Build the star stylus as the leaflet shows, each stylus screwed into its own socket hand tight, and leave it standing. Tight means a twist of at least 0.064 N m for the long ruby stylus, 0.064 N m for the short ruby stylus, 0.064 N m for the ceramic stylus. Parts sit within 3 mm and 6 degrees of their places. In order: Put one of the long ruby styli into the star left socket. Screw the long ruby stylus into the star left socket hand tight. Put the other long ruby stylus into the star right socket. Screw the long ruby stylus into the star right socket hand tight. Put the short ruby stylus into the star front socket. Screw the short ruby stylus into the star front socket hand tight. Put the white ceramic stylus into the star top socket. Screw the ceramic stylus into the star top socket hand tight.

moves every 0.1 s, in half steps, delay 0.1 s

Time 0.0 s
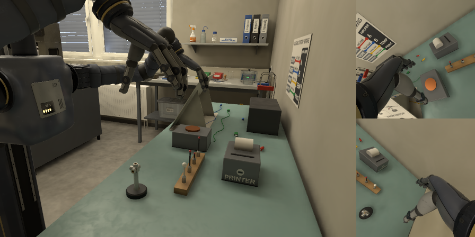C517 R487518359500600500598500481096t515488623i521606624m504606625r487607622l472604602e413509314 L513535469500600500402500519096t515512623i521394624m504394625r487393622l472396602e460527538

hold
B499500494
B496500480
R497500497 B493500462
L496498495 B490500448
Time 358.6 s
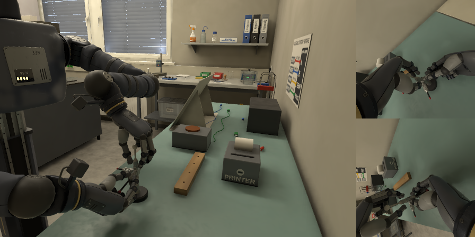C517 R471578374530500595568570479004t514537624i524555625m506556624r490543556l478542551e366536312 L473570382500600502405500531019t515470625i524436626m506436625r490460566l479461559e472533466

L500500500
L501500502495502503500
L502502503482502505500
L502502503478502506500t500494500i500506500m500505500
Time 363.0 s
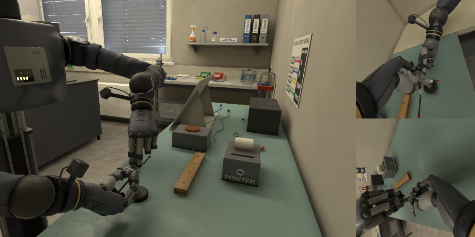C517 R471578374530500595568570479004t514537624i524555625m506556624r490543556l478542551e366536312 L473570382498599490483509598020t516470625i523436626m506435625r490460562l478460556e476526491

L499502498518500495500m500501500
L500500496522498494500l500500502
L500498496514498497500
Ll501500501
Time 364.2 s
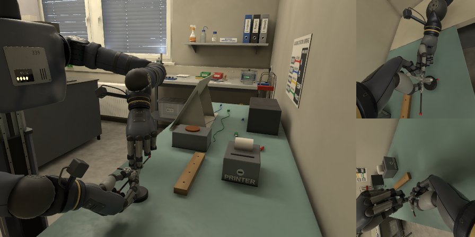C517 R471578374530500595568571479004t514537624i524555625m506556624r490543556l478542551e366536312 L473570382501600503482498598025t515473625i524433625m506433625r490460566l478461560e477523485

hold
hold
R499502498t501508497i499496498m500499499 L500488500
R499500498t500501500i500499500m500499500 L502466499
Rt500499500i500501500m500501500 L501440502
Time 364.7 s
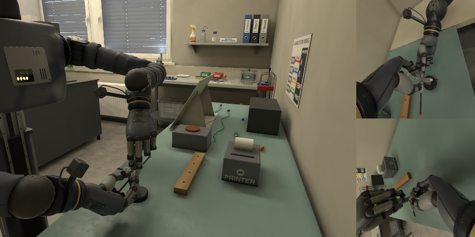C517 R471578374530500595568571479004t514537624i524555625m506556624r490543556l478542551e366536312 L473570382500600503482498598026t515474625i524433625m506433625r490460566l478461560e477523485

R499498498t500497500i500503500m500503500 L499416507
R497498490t500497500i500504500m500504500 L501404522e510446517
R491498471t500493500i500509500m500508500r500499502l500499501 L504408548
R483500450t501494500r500498504l500499504 L506422563t500507500i500493500m500493500
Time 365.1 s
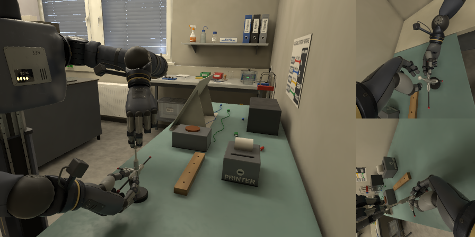C517 R471578373530500595567571479010t514534624i524558625m506559624r490543556l478542551e366536311 L474553384501600502482498598026t515474625i524433625m506433625r490460566l478461560e479514486

R475500427t501496500m500504501r500497505l500499503 L505438562t500512500i500488500m500488500
R469492416t501499500r500498506l501499505 L505454550
R464482415m501500501r500500504 L502470533
R463472426t500493500i500507500m501507500r500500504l500500503e464474486 L502482520
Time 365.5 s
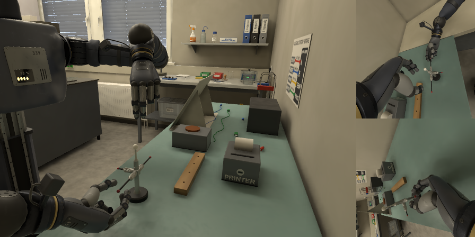C517 R466578358530501595567571478022t515528624i524565625m506565625r490540561l478540555e358536310 L475538397501600502482498598046t515483625i524422625m506422625r490460566l478461560e479507498

R468466442t500486500i500514500m500514500l500500502 L501490511
R474466462m500513500r500500502l500500502 L501494506
R483476478r500500502 L500498504
R491484484
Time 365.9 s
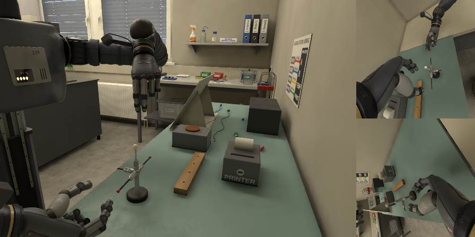C517 R459571345530501595567571478045t515517625i524577625m506577625r490540565l478540558e350530307 L475536400501600502482498598049t515485625i524421625m506421625r490460566l478461560e478506500

R495490491l501499501
R497496495
R498498497 L500500500
hold
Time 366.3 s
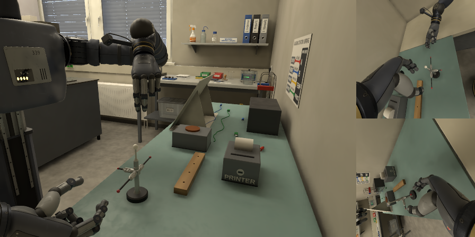C517 R457568343530500595567571478050t515514624i524579625m506579625r490540566l479539560e349529306 L475536400501600503482498598050t515485625i524421625m506421625r490460566l478461560e478506501

hold
hold
hold
hold
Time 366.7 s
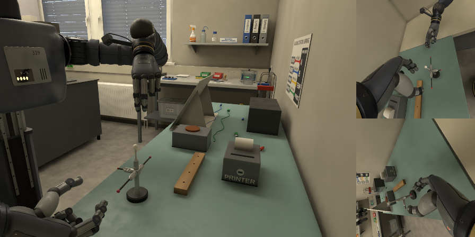C517 R457568342530500595567571478050t515514624i524579625m506579625r490540566l479539560e348529306 L475536400501600503482498598050t515485625i524421625m506421625r490460566l478461560e478506500

hold
hold
hold
hold
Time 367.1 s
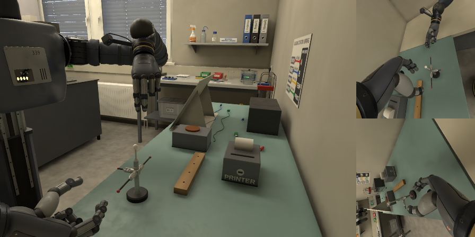C517 R457568342530500595567571478050t515514624i524579625m506579625r490540566l479539560e348529306 L475536400501600503482498598050t515485625i524421625m506421625r490460566l478461560e478506500

done
